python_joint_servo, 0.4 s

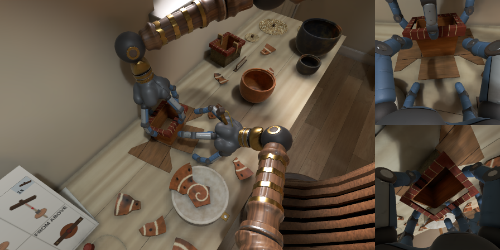R joints 16 75 -93 56 90 -89 -129, 767 -69 107, -26 5 -97, -95 17 26, 110, tips 0 -62 178, 78 3 178, -1 67 179, -79 4 178. L joints 31 57 -122 114 -14 -82 -132, 633 -46 74, 84 -15 -51, 19 -81 55, 146, tips 0 83 179, 83 0 179, 0 -83 179, -82 0 179. Torso joints 412. Base. Camera 546 334 720, 17 -53 -83, -96 -29 -2
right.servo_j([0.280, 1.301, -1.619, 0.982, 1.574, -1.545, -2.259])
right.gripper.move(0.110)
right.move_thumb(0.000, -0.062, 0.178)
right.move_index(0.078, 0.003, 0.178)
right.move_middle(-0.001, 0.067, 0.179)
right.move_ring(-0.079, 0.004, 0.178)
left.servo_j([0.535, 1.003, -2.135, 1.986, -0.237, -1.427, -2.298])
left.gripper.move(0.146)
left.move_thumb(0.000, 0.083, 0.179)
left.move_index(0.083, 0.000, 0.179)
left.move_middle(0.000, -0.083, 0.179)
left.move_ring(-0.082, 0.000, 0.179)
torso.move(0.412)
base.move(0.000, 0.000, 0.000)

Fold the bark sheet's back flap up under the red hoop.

right.servo_j([0.271, 1.296, -1.619, 0.959, 1.581, -1.550, -2.267])
right.gripper.move(0.095)
right.move_thumb(0.000, -0.046, 0.175)
right.move_index(0.033, 0.013, 0.168)
right.move_middle(-0.003, 0.020, 0.164)
right.move_ring(-0.034, 0.011, 0.170)
left.servo_j([0.561, 0.981, -2.118, 1.978, -0.212, -1.398, -2.258])
left.move_middle(0.000, -0.084, 0.179)
